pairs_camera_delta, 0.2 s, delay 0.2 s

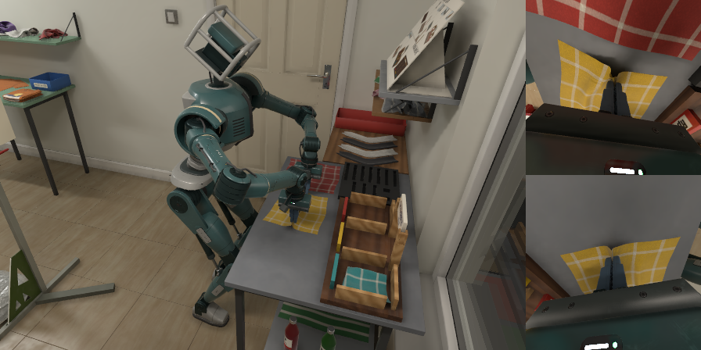R 117 165 1333, 2 76 65, -95 -17 24, 2. L 180 69 1492, -6 92 39, 96 16 -24, 2. Base. Camera 1629, 2 -85 -52

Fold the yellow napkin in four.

R: position x=+6 y=-13 z=-10 rotation rx=+0.0 ry=+0.0 rz=+0.1 grip=-2 | L: position x=+6 y=-13 z=-10 grip=-2 | base forward=+0 left=+0 turn_left=+0.0
